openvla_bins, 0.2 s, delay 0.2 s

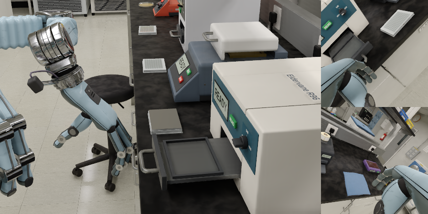R -188 48 450, 1 90 43, 76 27 -59, 108, tips 16 23 126, 25 155 127, 7 155 127, -11 156 122, -28 156 103. L -151 102 909, -46 79 40, -89 -43 -16, 108, tips 16 -23 126, 25 -155 127, 6 -155 127, -11 -156 122, -28 -156 103. Camera 552, -1 -90 -43

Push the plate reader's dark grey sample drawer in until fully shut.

128 128 128 128 128 128 255 128 128 128 128 128 128 128 128 128 128 128 128 128 128 128 147 128 131 128 128 128 255 128 128 128 128 128 128 128 128 128 128 128 128 128 128 128
